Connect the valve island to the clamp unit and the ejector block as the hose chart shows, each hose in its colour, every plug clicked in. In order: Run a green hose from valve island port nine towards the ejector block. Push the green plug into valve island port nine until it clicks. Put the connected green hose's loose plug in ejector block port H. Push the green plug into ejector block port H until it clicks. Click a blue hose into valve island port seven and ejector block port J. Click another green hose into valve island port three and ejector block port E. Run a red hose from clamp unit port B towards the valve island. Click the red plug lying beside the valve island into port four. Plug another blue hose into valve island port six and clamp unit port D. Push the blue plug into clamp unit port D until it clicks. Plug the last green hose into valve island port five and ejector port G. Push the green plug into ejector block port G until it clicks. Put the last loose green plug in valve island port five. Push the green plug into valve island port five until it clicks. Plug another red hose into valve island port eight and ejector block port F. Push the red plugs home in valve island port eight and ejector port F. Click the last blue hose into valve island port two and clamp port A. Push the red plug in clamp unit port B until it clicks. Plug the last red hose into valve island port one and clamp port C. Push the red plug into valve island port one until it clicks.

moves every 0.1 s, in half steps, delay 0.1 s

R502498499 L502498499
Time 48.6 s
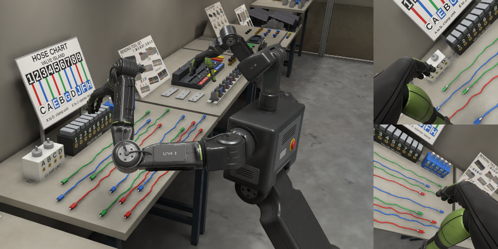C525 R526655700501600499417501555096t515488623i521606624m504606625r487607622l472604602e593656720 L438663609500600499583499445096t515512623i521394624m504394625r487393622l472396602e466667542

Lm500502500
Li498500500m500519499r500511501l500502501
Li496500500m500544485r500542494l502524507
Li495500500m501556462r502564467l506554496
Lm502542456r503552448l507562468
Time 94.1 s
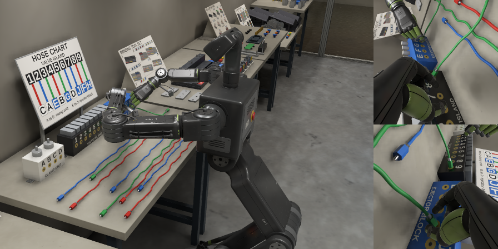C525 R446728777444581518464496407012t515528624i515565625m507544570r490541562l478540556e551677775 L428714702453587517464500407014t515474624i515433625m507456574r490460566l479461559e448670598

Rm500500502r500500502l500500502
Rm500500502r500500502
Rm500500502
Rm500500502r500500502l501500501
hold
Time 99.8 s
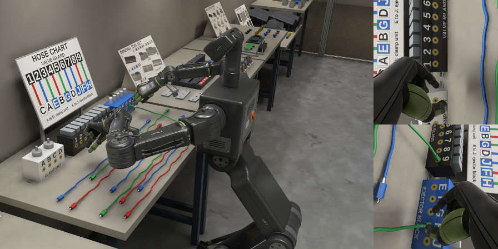C525 R453717768461580546422498437013t515527624i515567626m507543574r490540566l479539560e563668778 L412718638446579472547501412014t515474624i515433625m507456574r490460566l479461559e461672554

R511500479503540503500 L475512400498462505500
R511502479504538505500t500499500i500501499 L474516399498462505500
R512504480504538505500 L473516397500462506500
R512504480502540506500 L473516397500464506500
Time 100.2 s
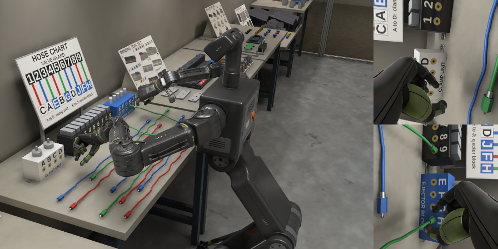C525 R456718764474578557408497461013t515527624i515567625m507543574r490540566l479539560e559671777 L407721616453577457570503428014t515474624i515433625m507456574r490460566l479461559e468673545

R511508479501540504500 L474516399500464504500e524496474
R512512480503538503500 L475516400498464505500e521496477
R512514480505538502500e448514488 L476516410498466507500e515496484
R514516480503538503500 L481514422500470504500
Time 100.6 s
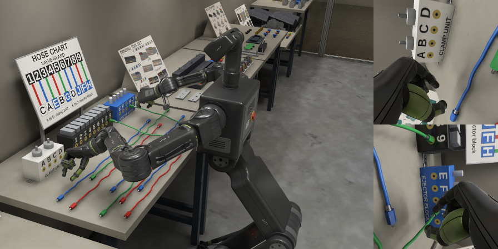C525 R459720760489576564401495489014t515526624i515567625m507543574r490540566l479539560e549675775 L401725594463575445586506449014t515474624i515433625m507456574r490460566l479461559e473673540

R514516480503538503500 L486508441500478504500
R514520480503538501500 L491506460499486503500
R513518482503534501500 L497500480
R510514486503530501500
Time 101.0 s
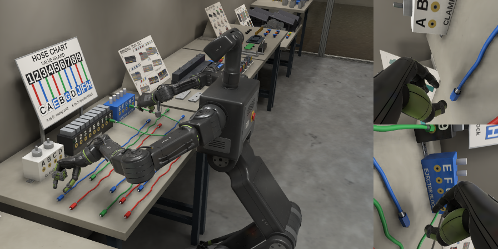C525 R462724756506575566402493517014t515526624i515567625m507543574r490540566l479539560e539680771 L399727582469574440592508462014t515474624i515433625m507456574r490460566l479461559e474673538

R509510490503522501500
R506506493503514501500
R505504496500508500500
hold
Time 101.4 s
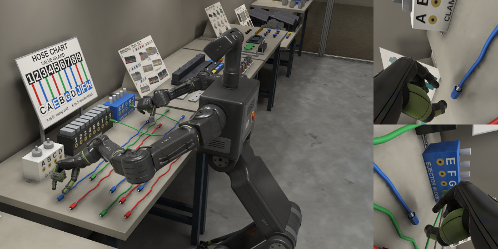C525 R463727754515574566405492530014t515526624i515567625m507543574r490540566l479539560e534683768 L399727582469574440592508462014t515474624i515433625m507456574r490460566l479461559e474673538

R503498501500500500500
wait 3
R501498504 L503498503
R502500506
L503498503
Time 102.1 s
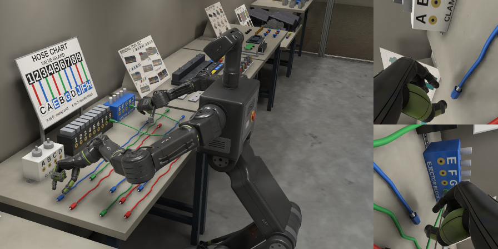C525 R463727754515574566405492531014t515526624i515567625m507543574r490540566l479539560e534683768 L399727582469574440592508462014t515474624i515433625m507456574r490460566l479461559e474673538

hold
hold
hold
R504510499t500502500 L503508501500498500500t500498500i500502500
R506522498t501507498i501495499m500500499r500500499l500500499 L503520501500496500500t500494499i500507499m500500498r500500498l500500499
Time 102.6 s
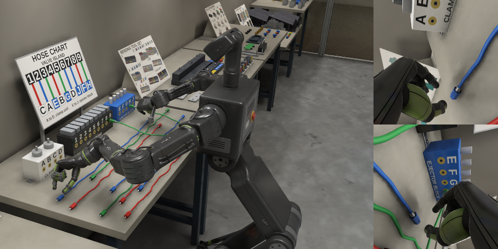C525 R464727754515574566405492531014t515526624i515567625m507543574r490540566l479539560e534683768 L399727583469574440592508462014t515474624i515433625m507456574r490460566l479461559e474673539

R506534498t500503500i500499500m499500500r500501500 L503530501t500498500i500502500m499500500r500500499l500501500
R506536498t501508498i501493499m500500498r500500498l500500498 L505534502500498500500t501492498i501507498m500500498r500500498l500500499
R504532499t499497501i499501501m500500501r500500501l500500501 L505530502t500502501i500497501m500500501r500500501l500500501
R502522499t500503499i500497499m501500500r500499500l501500500e497504497 L503520501
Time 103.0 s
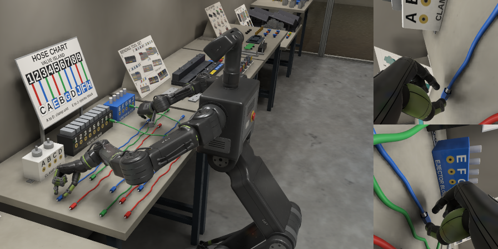C525 R464734754516574566405492531006t516533623i516563624m506543573r490540565l479539558e535687767 L399734583471574440593508464005t516468623i516439624m506456573r490460565l479461559e473676540

R502510499t499495501i499503501m500500502r500500501l500500501
Rt501495501 L502504499t501504501
Rt502494502
Rt502501501i500496500 Lt502497501i500506500
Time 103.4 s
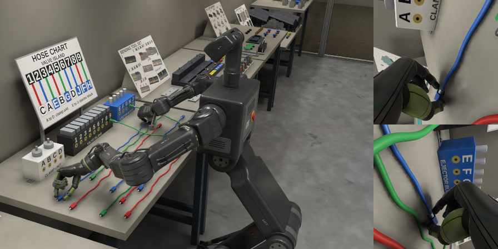C525 R464736754515574566405492531007t513532623i515565625m507543574r490540566l479539559e534687767 L399735583471574440593508465009t513470624i516434626m506456574r490460566l478461560e473676541

Ri500495500
Rt502503501i500495500 Li500507500
Rt503503501i501495500 L502502499t503495500i501507500
Rt503504500i501495500 Lt503494500i501507500
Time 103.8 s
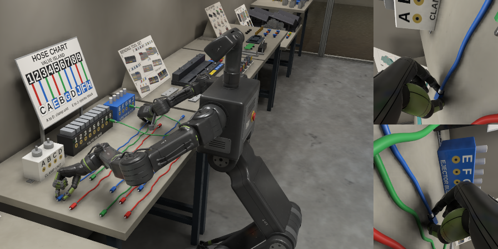C525 R464736753515574566405492531004t512533624i515561626m506543575r490540566l478539559e534687767 L399735583471574440593508465004t513468625i516440626m506456574r490460566l478461560e473676541

Rt503501500i500499500 Lt503495499i501505498
Rt504507498i501493498m500500499r500500499 Lt504489496i502511495m500500498r500500498l501500498
Rt504513496i502487495m500500497r500500497l501500497 Lt504483493i503517492m500500497r500500497
Rt505518494i503483493 Lt505481493i503517493m500500497l501500497
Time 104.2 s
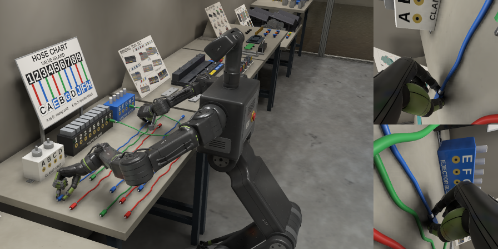C525 R464736754515574566405492531002t512534624i516559626m506543574r490540565l478539559e534687767 L399735583471574439593508465002t513467624i516443626m506456573r490460565l479461559e473676541

Rm500500497r500500497 Lt504482494m500500497r500500497
Rt505518494i503484494m500500497r500500497l501500497 Lm500500497r500500497l501500497
Rm500500497 Lm500500497
Rm500500497r500500497 Lm500500497r500500497l500500498
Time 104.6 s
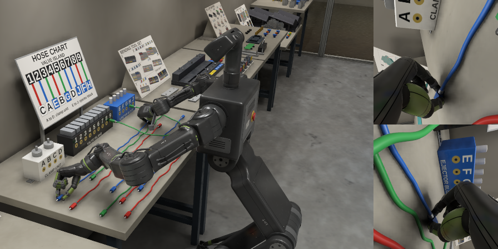C525 R464736754515574566405492531001t513535624i516558625m506544570r490540561l479539555e534687767 L399735583471574440593508465001t513466624i517443625m506456569r490460561l479461556e473676541

Rm500500497r500500497l500500498 Lm500500497l500500498
hold
R503496501t505521492i503481492m500500497r500501498l500501498 L501494502t504479493i503520492m500500497r500499497l500499498
R499486503i503480492m500500497r500501498 L493480505t504479492i503521491m500500497
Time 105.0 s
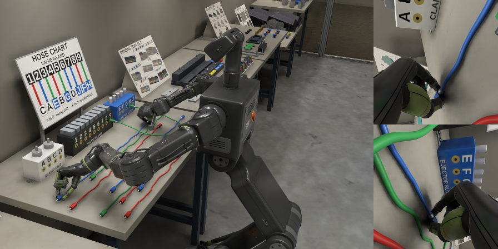C525 R464736754515574566405492531001t513535624i517558625m507544567r490540559l479539553e534686767 L399735583471574439593508465001t513466624i517443625m507456566r490460559l479461553e473676541

R497468503t504521492m500500497l500501499 L490458514500502500500
R497446503501498502500t503514495i500485494m500501497r499501499l500501499 L494434524500506500500t505483494i498518492m500499498r499499499l500499499
R507432502501492502500t503509498i499491497r499501499 L512422536500516500500t506489497i499512496l500499499
R520426503502484499500l500501499 L536420548498524501500t507491498i501509497r500499499
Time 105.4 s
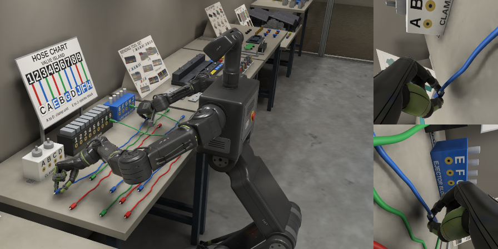C525 R463728754514574566405492529001t513535624i516558625m507544563r490541557l479541552e535683769 L397726587469574441592508461001t512466624i516443625m507455563r490459557l478459552e472673540

R533426502504476499500r500502499 L554424558498530501500t505490497r500498499l500499499
R539426500506472500500t503511497e556456528 L562426562498532501500t503488497i502511496e505474490
R542430499506470500500e565454529 L560426563498532501500t502486496i502513495
R543430501506470498500 L560426561498532501500t502484495i502515494
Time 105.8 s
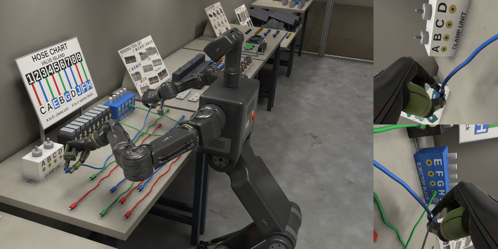C525 R469712754502571570401491511002t514535624i516559626m507545563r490543556l478541551e547673775 L408710599456573448581508442002t515466624i516443626m507455562r490457556l478458551e474668538

R544432503506470498500t502512496i502489496 L559428559497532499500t502482493i502517493
R545430500506470498500t502514495i502487495 L560424561498532501500t502480492i503519492
R545430500504470499500t502516494i503485494 L560426561498532501500t503478491i504521491
R543428501504468500500t501510497i502490497 L560426561497532499500t503478492
